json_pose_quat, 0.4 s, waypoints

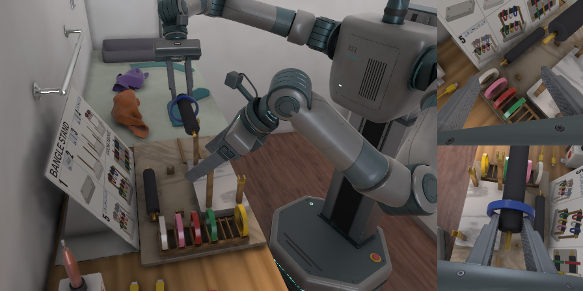R 699 -161 276, 19 57 -80, 95 -32 0, 35. L 778 91 253, 34 -54 -77, -80 -59 6, 98. Base. Camera 1072 590 682, -46 -69 -56, -85 53 4
{"right": {"position": [0.699, -0.161, 0.276], "rotation": [0.186, -0.769, -0.554, -0.258], "gripper": 0.035}, "left": {"position": [0.778, 0.091, 0.253], "rotation": [0.178, 0.845, -0.414, 0.287], "gripper": 0.098}, "base": [0.000, 0.000, 0.000]}

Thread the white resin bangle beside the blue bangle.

{"right": {"position": [0.699, -0.161, 0.277], "rotation": [0.187, -0.769, -0.554, -0.259], "gripper": 0.001}, "left": {"position": [0.807, 0.104, 0.185], "rotation": [0.144, 0.902, -0.264, 0.308]}}
